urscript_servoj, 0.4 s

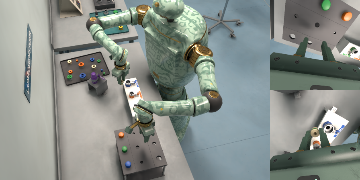R joints 100 22 -94 116 -125 105 -46, 391 -45 156, 0 -1 -100, -96 -28 0, 25. L joints 110 56 -95 86 134 -116 -124, 539 362 231, 0 1 -100, -23 -97 0, 40. Torso joints 285. Base. Camera 920 810 1254, -38 -52 -76, -80 59 0
servoj([1.7401, 0.3887, -1.6361, 2.0232, -2.1784, 1.8362, -0.8011]) # right
rq_move(197) # right
servoj([1.9172, 0.9709, -1.6553, 1.5075, 2.3365, -2.0193, -2.1660]) # left
rq_move(163) # left
set_torso([0.285])
set_base([0.000, 0.000, 0.0000])

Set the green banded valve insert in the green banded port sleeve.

servoj([1.7940, 0.0209, -1.6091, 1.6436, -2.1126, 1.8548, -0.8600]) # right
rq_move(203) # right
